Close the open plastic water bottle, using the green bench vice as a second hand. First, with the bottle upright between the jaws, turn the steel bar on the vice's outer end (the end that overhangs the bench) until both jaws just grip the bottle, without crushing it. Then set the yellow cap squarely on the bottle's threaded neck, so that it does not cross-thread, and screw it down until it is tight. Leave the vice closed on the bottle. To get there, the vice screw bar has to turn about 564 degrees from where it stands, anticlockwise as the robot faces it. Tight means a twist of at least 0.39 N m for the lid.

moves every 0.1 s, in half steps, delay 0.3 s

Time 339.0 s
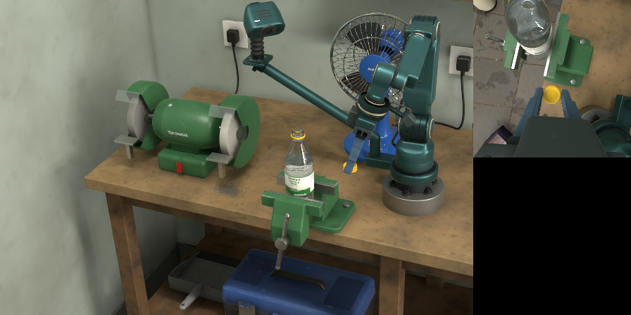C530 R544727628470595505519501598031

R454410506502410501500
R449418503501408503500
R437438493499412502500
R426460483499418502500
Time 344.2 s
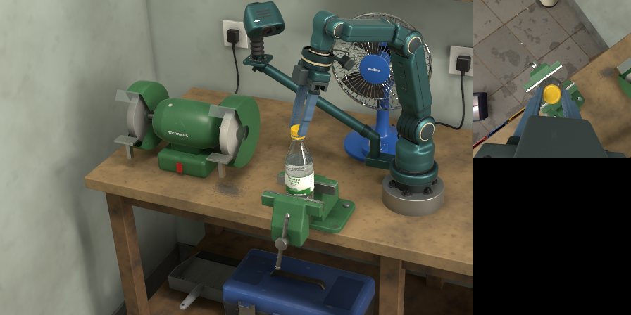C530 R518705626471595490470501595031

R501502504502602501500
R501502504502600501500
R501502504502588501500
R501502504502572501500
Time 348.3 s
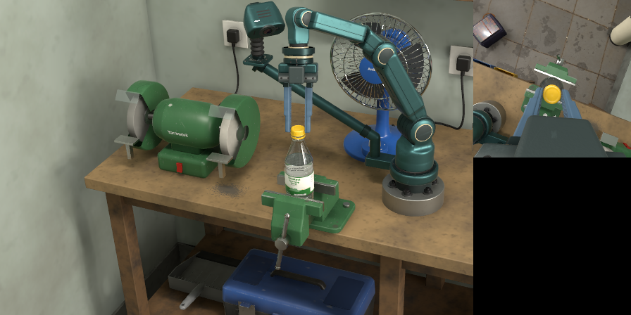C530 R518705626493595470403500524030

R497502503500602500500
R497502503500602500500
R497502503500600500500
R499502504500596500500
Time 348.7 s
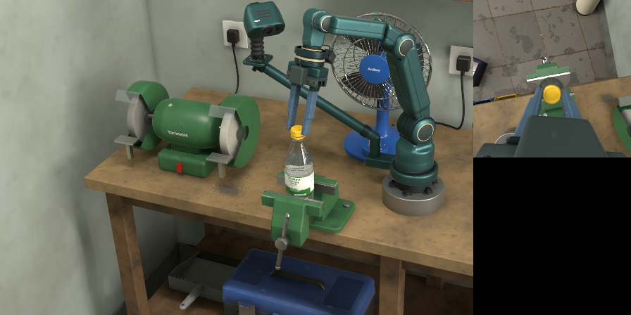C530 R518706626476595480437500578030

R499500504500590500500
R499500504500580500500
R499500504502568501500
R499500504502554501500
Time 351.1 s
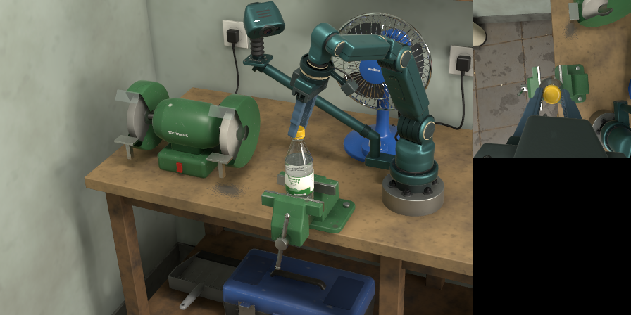C530 R518706627475595518559500581030

hold
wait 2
R500496500500494500500
R500490500500484500500
R500480500500470500500
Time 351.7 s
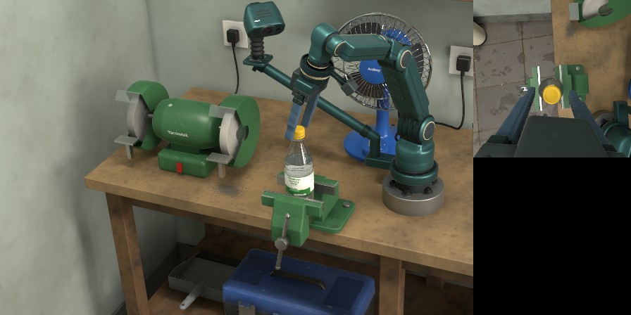C530 R518706627475595518558500581056

R504472501500458500500
R519468506500454500500
R546472519502456501500
R574478530502460501500
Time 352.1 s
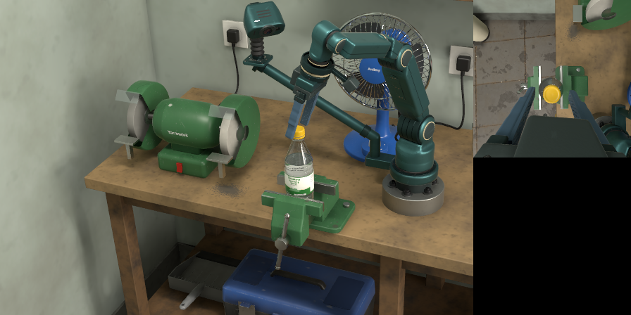C530 R518704627474595516552500586056

R595482539500462500500
R594484541500466500500
R579488534501474498500
R555492524501482498500
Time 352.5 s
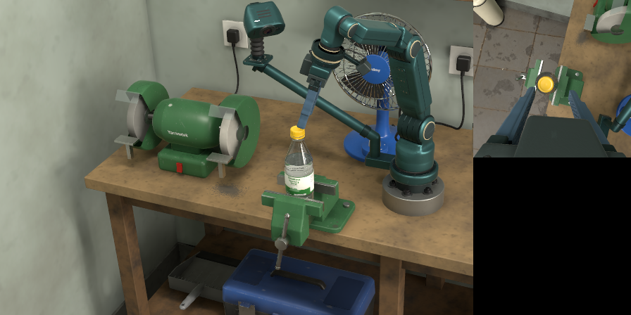C530 R524699629470595509528500596056

hold
hold
R504500501
hold
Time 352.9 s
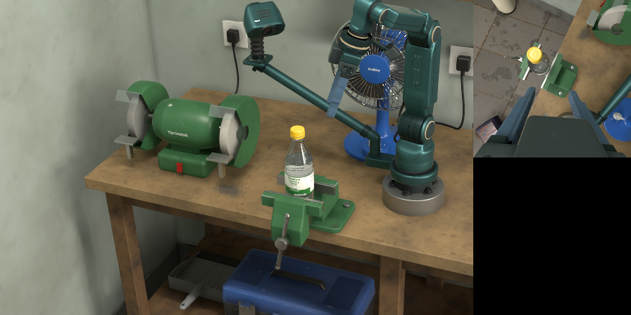C530 R538697635469595503511500599056

hold
hold
hold
hold
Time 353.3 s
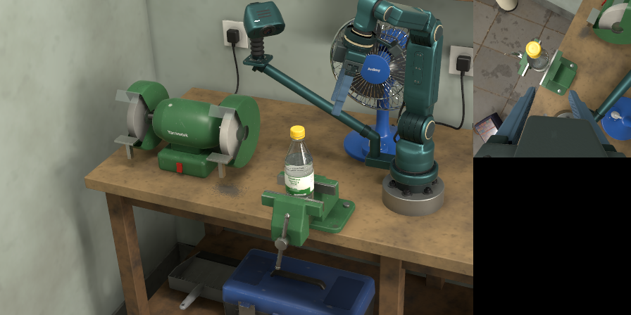C530 R540697635469595503509500600056

hold
hold
hold
hold
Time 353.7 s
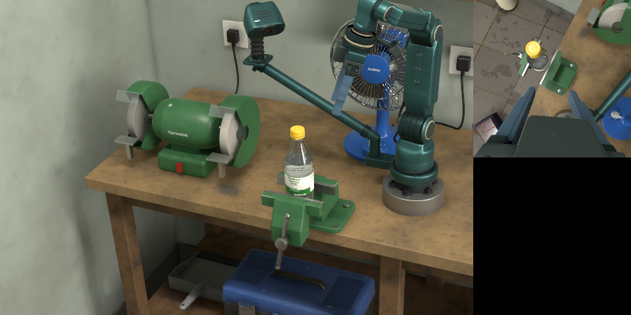C530 R540697635469595503509500600056

hold
hold
hold
hold
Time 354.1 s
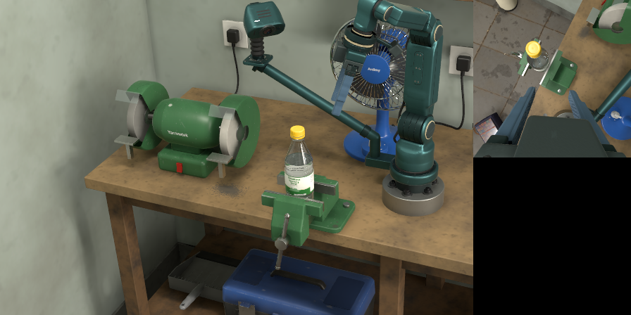C530 R540697635469595503509500600056

done
